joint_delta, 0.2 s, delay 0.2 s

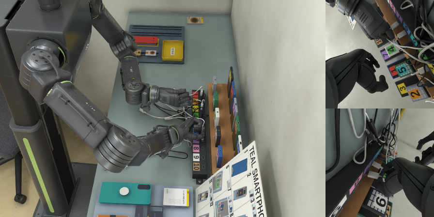R joints 71 37 -121 98 -57 -36 58, 551 -66 65, 94 6 -34, -7 100 0, 0, tips 15 39 89, 16 53 91, 6 37 57, -8 33 51, -17 33 46. L joints 23 22 -73 109 -60 -76 8, 484 46 139, 79 60 -14, -61 77 -18, 13, tips 14 -22 90, 14 -57 91, 5 -36 62, -8 -34 56, -18 -33 50. Torso joints 791. Base. Camera 492 -991 1109, -7 70 -71, 99 11 0

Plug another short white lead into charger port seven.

R496505504488481510518500t501505497i500494498m500500497r500501497l500501497 L500500500499501500500500t499501500i500500500m500499500r500500500l501500500 B500500500
